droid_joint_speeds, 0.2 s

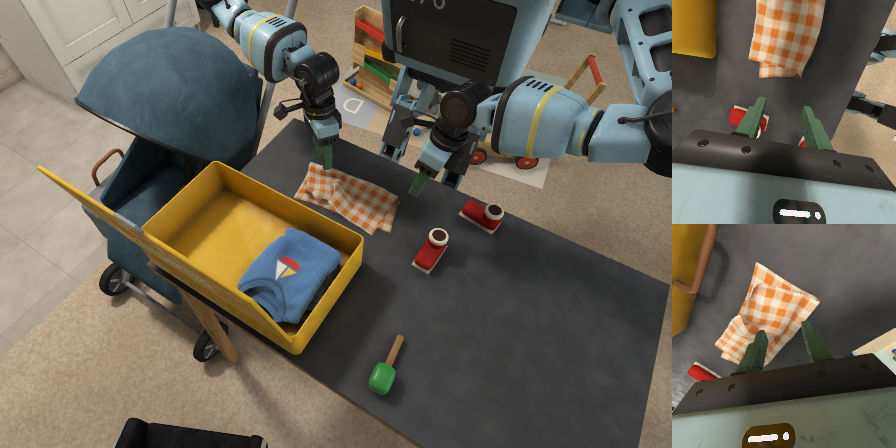R joints 76 45 -92 124 50 -75 121, 350 -144 75, 11 12 -99, -60 -78 -16, 48. L joints 99 36 -112 130 -127 67 12, 335 96 116, 16 -17 -97, -99 0 -16, 49. Torso joints 460. Base. Camera 927 246 806, -48 -30 -82, -53 85 0

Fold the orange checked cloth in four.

[0.16, -0.06, -0.08, -0.15, 0.23, -0.01, -0.77, 0.56, 0.19, 0.37, 0.02, 0.06, 0.33, 0.01, -0.32, 0.54, 0.000, 0.000, 0.000, 0.00]
